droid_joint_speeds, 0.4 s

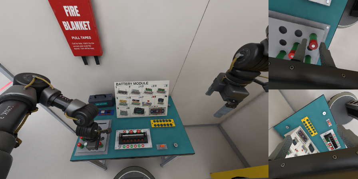R joints 145 53 -126 135 -76 29 -89, 374 -354 375, 0 0 -100, -96 28 0, 110. L joints 84 26 -126 132 -63 -28 102, 322 209 57, 0 0 -100, -100 -2 0, 32. Torso joints 848. Base. Head -2 45. Camera 132 -3 707, 71 -2 -70, -3 -100 0

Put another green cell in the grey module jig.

[0.00, 0.00, 0.00, -0.01, 0.00, 0.00, 0.00, 0.00, -0.01, 0.00, 0.00, -0.02, 0.01, 0.00, -0.02, 0.91, 0.000, 0.000, 0.000, 0.000, 0.00, 0.00]
